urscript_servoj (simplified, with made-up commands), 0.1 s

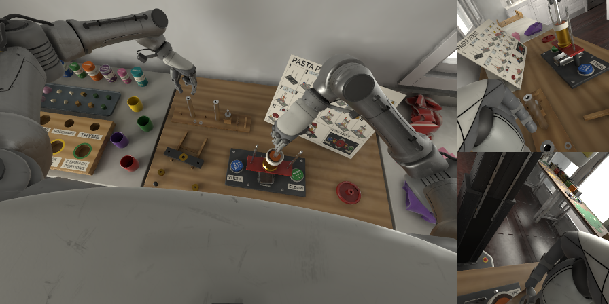R joints 31 41 -34 131 95 -97 -55, 389 -113 1066, -1 5 -100, -71 71 4, 2, tips 17 39 134, 19 65 135, 7 49 68, -11 46 60. L joints 60 52 -72 74 122 -66 -67, 625 259 977, -21 0 -98, 0 100 0, 20, tips 14 -25 135, 16 -75 136, 7 -47 80, -11 -44 71. Torso joints 907. Base. Head 9 66. Camera 116 10 1582, 40 6 -91, 15 -99 0
right: servoj([0.5390, 0.7098, -0.5945, 2.2949, 1.6649, -1.6889, -0.9605])
right: rq_move(251)
right: set_thumb([0.017, 0.039, 0.134])
right: set_index([0.019, 0.065, 0.135])
right: set_middle([0.007, 0.049, 0.068])
right: set_ring([-0.011, 0.046, 0.060])
left: servoj([1.0537, 0.9097, -1.2586, 1.2906, 2.1257, -1.1463, -1.1732])
left: rq_move(206)
left: set_thumb([0.014, -0.025, 0.135])
left: set_index([0.016, -0.075, 0.136])
left: set_middle([0.007, -0.047, 0.080])
left: set_ring([-0.011, -0.044, 0.071])
set_torso([0.907])
set_base([0.000, 0.000, 0.0000])
set_head([0.1510, 1.1492])

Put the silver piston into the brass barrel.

right: servoj([0.5357, 0.7085, -0.5993, 2.2919, 1.6568, -1.6872, -0.9664])
right: rq_move(255)
right: set_thumb([0.027, 0.059, 0.127])
right: set_index([0.020, 0.045, 0.127])
right: set_middle([0.007, 0.048, 0.068])
left: rq_move(207)
left: set_thumb([0.015, -0.025, 0.135])
left: set_index([0.016, -0.076, 0.136])
set_base([0.000, 0.000, 0.0001])
